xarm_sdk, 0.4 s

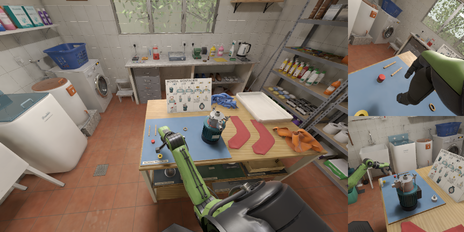R 562 -180 134, 29 -2 -96, 96 -5 29, 26, tips 15 18 125, 15 75 125, 7 43 75, -10 40 66. Base. Head -27 42. Camera 124 -38 727, 66 -34 -67, -45 -89 0
arm.set_servo_cartesian([562.0, -180.2, 133.5, 163.0, 0.3, 87.1])
arm.set_gripper_position(228)
arm.move_thumb(14.7, 18.4, 124.8)
arm.move_index(15.2, 74.9, 125.4)
arm.move_middle(6.6, 43.2, 74.7)
arm.move_ring(-9.9, 40.3, 65.7)
base.move(0.0, 0.0, 0.0)
head.move(-26.9, 41.9)

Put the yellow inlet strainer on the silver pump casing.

arm.set_servo_cartesian([524.8, -151.0, 99.4, 178.0, 0.0, 90.8])
arm.set_gripper_position(229)
arm.move_thumb(14.9, 18.8, 124.8)
arm.move_index(15.3, 74.5, 125.4)
arm.move_middle(6.6, 43.2, 74.8)
arm.move_ring(-9.9, 39.6, 65.8)
head.move(-27.1, 41.8)
